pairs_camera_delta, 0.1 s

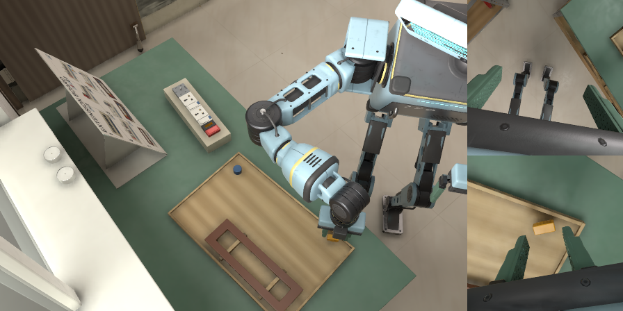R 277 215 1195, 4 52 85, 98 16 -14, 46. L 528 107 1017, 4 52 85, -97 -17 15, 110. Base. Camera 1204, -4 -52 -85

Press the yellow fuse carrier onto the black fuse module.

R: position x=+1 y=+1 z=+1 rotation rx=-0.2 ry=+0.0 rz=-0.1 | L: position x=+0 y=+0 z=+0 | base forward=+0 left=+0 turn_left=+0.0
